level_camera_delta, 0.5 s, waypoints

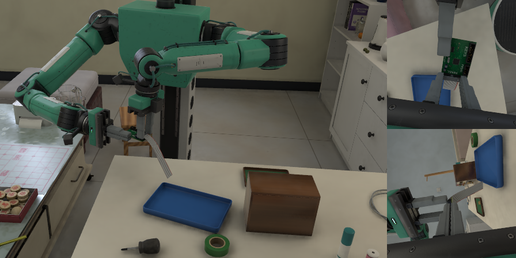R -167 565 1085, 90 2 -44, -2 100 0, 1. L -112 545 1078, -5 100 1, 50 2 87, 29. Camera 717, 2 44 90, 100 -5 0

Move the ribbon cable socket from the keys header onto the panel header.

R502494502499498497499 L501494502497500497471
